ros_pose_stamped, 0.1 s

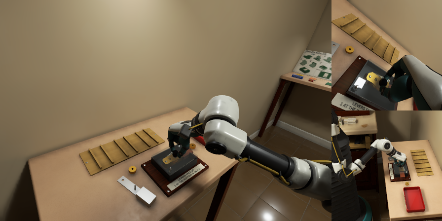R 396 -366 932, 3 -1 -100, 89 -45 3, 6, tips 15 32 124, 15 62 125, 7 44 68, -10 40 60, -21 40 54. Base. Camera 286 60 1313, 31 -82 -47, -91 -40 9
pose: {position: {x: 0.3959, y: -0.3656, z: 0.9323}, orientation: {x: 0.851, y: 0.525, z: 0.008, w: 0.011}}
gripper: {position: 0.0056}
thumb: {thumb_x: 0.0147, thumb_y: 0.0323, thumb_z: 0.1238}
index: {index_x: 0.0153, index_y: 0.0621, index_z: 0.1250}
middle: {middle_x: 0.0068, middle_y: 0.0436, middle_z: 0.0683}
ring: {ring_x: -0.0097, ring_y: 0.0404, ring_z: 0.0600}
little: {little_x: -0.0208, little_y: 0.0397, little_z: 0.0540}
base: {forward: 0.0000, left: 0.0000, turn_left: 0.000}

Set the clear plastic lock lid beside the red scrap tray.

pose: {position: {x: 0.3968, y: -0.3651, z: 0.9490}, orientation: {x: 0.851, y: 0.525, z: 0.009, w: 0.012}}
gripper: {position: 0.0000}
thumb: {thumb_x: 0.0158, thumb_y: 0.0394, thumb_z: 0.1219}
index: {index_x: 0.0165, index_y: 0.0534, index_z: 0.1223}
middle: {middle_x: 0.0067, middle_y: 0.0436, middle_z: 0.0661}
ring: {ring_x: -0.0097, ring_y: 0.0414, ring_z: 0.0570}
little: {little_x: -0.0207, little_y: 0.0397, little_z: 0.0524}
base: {forward: 0.0001, left: 0.0001, turn_left: 0.000}
